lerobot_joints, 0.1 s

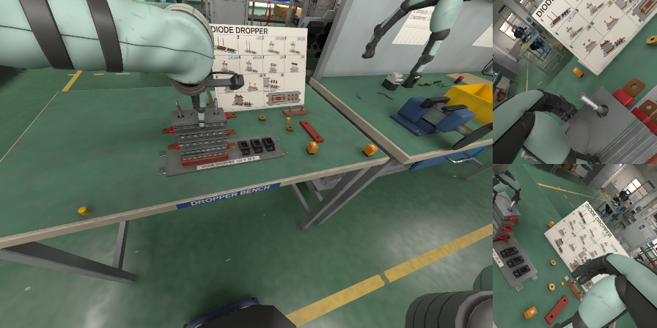R joints 102 105 -39 102 144 -114 57, 468 -371 321, 0 0 -100, 98 21 0, 72, tips 13 -3 104, 20 82 105, 5 82 105. L joints 135 34 -98 83 108 -82 105, 612 -44 147, 0 0 -100, -100 -2 0, 52, tips 12 -7 104, 20 -71 105, 6 -72 105. Torso joints 120. Base. Camera 235 -29 396, 60 -25 -76, -29 -95 9
{"right_j1.pos": 102.1, "right_j2.pos": 105.1, "right_j3.pos": -38.5, "right_j4.pos": 101.9, "right_j5.pos": 143.7, "right_j6.pos": -113.6, "right_j7.pos": 56.6, "right_grip.pos": 90, "right_thumb_x.pos": 12.6, "right_thumb_y.pos": -3.1, "right_thumb_z.pos": 104.4, "right_index_x.pos": 20.1, "right_index_y.pos": 81.7, "right_index_z.pos": 105.3, "right_middle_x.pos": 5.4, "right_middle_y.pos": 81.9, "right_middle_z.pos": 105.4, "left_j1.pos": 135.2, "left_j2.pos": 34.0, "left_j3.pos": -98.0, "left_j4.pos": 82.6, "left_j5.pos": 108.5, "left_j6.pos": -82.0, "left_j7.pos": 105.0, "left_grip.pos": 64, "left_thumb_x.pos": 11.6, "left_thumb_y.pos": -6.8, "left_thumb_z.pos": 104.4, "left_index_x.pos": 20.3, "left_index_y.pos": -71.0, "left_index_z.pos": 105.3, "left_middle_x.pos": 5.7, "left_middle_y.pos": -71.5, "left_middle_z.pos": 105.2, "t1.pos": 119.8, "forward.pos": 0.0, "left.pos": 0.0, "turn_left.pos": 0.0}

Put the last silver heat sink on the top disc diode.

{"right_j1.pos": 101.9, "right_j2.pos": 105.2, "right_j3.pos": -38.7, "right_j4.pos": 102.0, "right_j5.pos": 143.2, "right_j6.pos": -113.4, "right_j7.pos": 57.1, "right_grip.pos": 89, "right_thumb_x.pos": 12.6, "right_thumb_y.pos": -1.6, "right_thumb_z.pos": 104.4, "right_index_x.pos": 20.1, "right_index_y.pos": 80.2, "right_index_z.pos": 105.3, "right_middle_x.pos": 5.4, "right_middle_y.pos": 80.9, "right_middle_z.pos": 105.4, "left_j1.pos": 135.2, "left_j2.pos": 34.0, "left_j3.pos": -98.1, "left_j4.pos": 82.7, "left_j5.pos": 108.4, "left_j6.pos": -82.0, "left_j7.pos": 105.0, "left_grip.pos": 46, "left_thumb_x.pos": 14.1, "left_thumb_y.pos": -33.7, "left_thumb_z.pos": 100.0, "left_index_x.pos": 19.2, "left_index_y.pos": -57.4, "left_index_z.pos": 103.9, "left_middle_x.pos": 5.4, "left_middle_y.pos": -57.9, "left_middle_z.pos": 102.6, "t1.pos": 119.8, "forward.pos": -0.1, "left.pos": 0.0, "turn_left.pos": 0.0}
